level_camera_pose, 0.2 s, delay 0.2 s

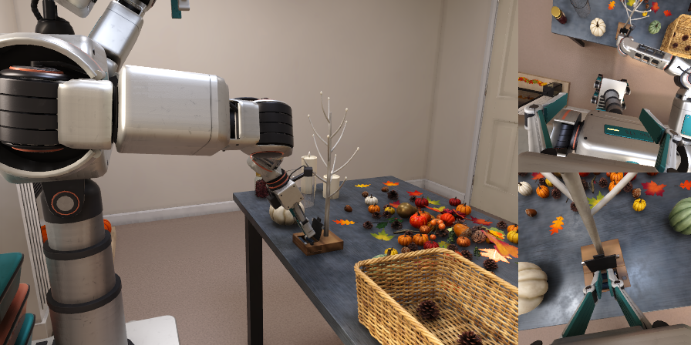R 138 471 1066, 48 86 16, 32 0 -95, 13. L -196 -124 1042, 0 100 0, 30 0 -95, 144. Camera 528, 0 27 96, 100 1 0
R534618517548586516532500405013 L451469511500600500530500405144

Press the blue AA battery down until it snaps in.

R534620516547587516532500405013
